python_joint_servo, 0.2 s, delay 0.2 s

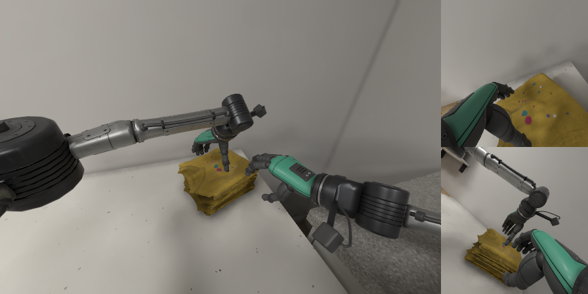R joints 79 82 -79 140 23 -23 62, 472 -110 972, 46 38 -80, 65 48 60, 55, tips 15 12 124, 21 82 125, 4 81 125, -13 82 122, -28 84 109. L joints 105 9 -92 77 56 -97 102, 609 -2 953, 5 -1 -100, -80 -60 -3, 96, tips 15 12 123, 21 -106 124, 4 -106 125, -12 -107 121, -28 -104 102. Torso joints 202. Base. Head -2 22. Camera 172 -4 1271, 85 -3 -53, -3 -100 1
right.servo_j([1.373, 1.434, -1.381, 2.443, 0.404, -0.399, 1.086])
right.gripper.move(0.055)
right.move_thumb(0.015, 0.012, 0.124)
right.move_index(0.021, 0.082, 0.125)
right.move_middle(0.004, 0.081, 0.125)
right.move_ring(-0.013, 0.082, 0.122)
right.move_little(-0.028, 0.084, 0.109)
left.servo_j([1.829, 0.165, -1.597, 1.337, 0.982, -1.700, 1.773])
left.gripper.move(0.096)
left.move_thumb(0.015, 0.012, 0.123)
left.move_index(0.021, -0.106, 0.124)
left.move_middle(0.004, -0.106, 0.125)
left.move_ring(-0.012, -0.107, 0.121)
left.move_little(-0.028, -0.104, 0.102)
torso.move(0.202)
base.move(0.000, 0.000, 0.000)
head.move(-0.034, 0.385)

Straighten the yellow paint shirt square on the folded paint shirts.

right.move_index(0.021, 0.081, 0.125)
right.move_little(-0.028, 0.083, 0.109)
left.servo_j([1.822, 0.168, -1.599, 1.341, 0.979, -1.697, 1.777])
left.move_index(0.021, -0.106, 0.125)
left.move_little(-0.028, -0.105, 0.102)
